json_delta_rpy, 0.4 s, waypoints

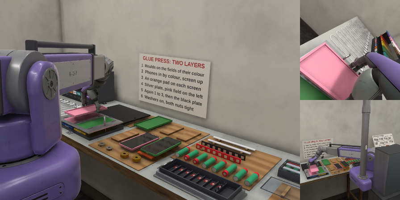R 557 454 877, 13 -1 -99, 1 100 -1, 79, tips 16 -1 122, 24 92 122, 6 93 123, -8 29 65, -17 31 57. Base. Camera -128 -519 1237, 71 65 -27, 68 -73 2

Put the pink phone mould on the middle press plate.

{"arm": {"position": {"x": -2.5, "y": 16.9, "z": -22.3}, "rotation": {"roll": 0.4, "pitch": 0.1, "yaw": -0.2}, "grip": 0.69, "thumb": {"thumb_x": 0.0, "thumb_y": 26.0, "thumb_z": -1.0}, "index": {"index_x": -1.0, "index_y": -15.6, "index_z": 1.3}, "middle": {"middle_x": 1.0, "middle_y": -9.0, "middle_z": -1.0}, "ring": {"ring_x": -0.3, "ring_y": 0.1, "ring_z": -1.3}, "little": {"little_x": 0.6, "little_y": 0.1, "little_z": 0.8}}, "base": {"forward": 0.4, "left": 0.2, "turn_left": 0.0}}
